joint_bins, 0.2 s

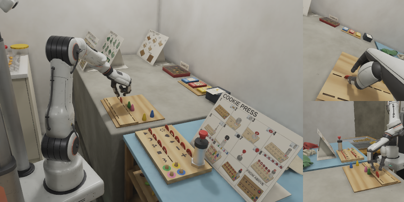R joints -43 10 106 -60 53 85, 576 348 896, 13 18 -98, 92 -39 5, 6, tips 21 47 177, 22 86 178, 9 62 105, -14 57 94, -30 55 84. Torso joints 356. Base. Camera -196 -792 1520, 60 67 -44, 76 -65 6

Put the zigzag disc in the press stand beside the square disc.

128 129 129 127 126 131 2 128 131 128 128 125 128 128 128 128 128 128 128 128 128 128 128 128 128 128
